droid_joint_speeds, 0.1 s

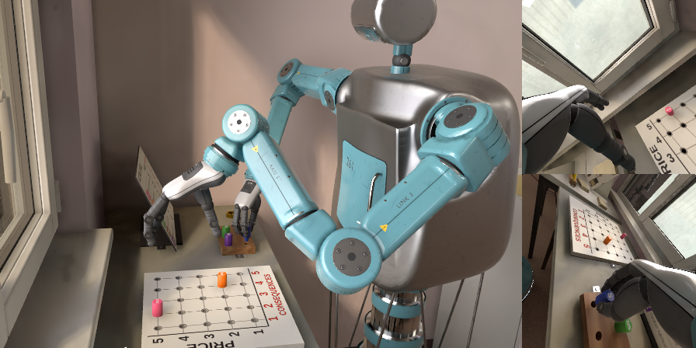R joints -13 95 -32 130 23 -15 39, 298 -317 64, 0 -1 -100, 75 66 0, 16, tips 16 32 123, 24 63 125, 6 62 124. L joints 57 14 -39 110 20 -110 45, 529 99 259, 0 0 -100, -100 0 0, 96, tips 15 12 123, 21 -106 124, 4 -106 125. Torso joints 304. Base. Camera 646 929 639, -28 -91 -30, -96 28 4

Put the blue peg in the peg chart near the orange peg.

[-0.41, -0.02, 0.90, 0.45, 0.70, -0.61, -0.36, 0.99, 0.000, 0.000, 0.000, 0.000, 0.000, 0.000, 0.000, 0.000, 0.000, 0.00, -0.01, 0.00, -0.01, 0.00, 0.00, 0.00, 0.00, 0.000, 0.000, 0.000, 0.000, 0.000, 0.000, 0.000, 0.000, 0.000, 0.000, 0.000, 0.000, 0.00]
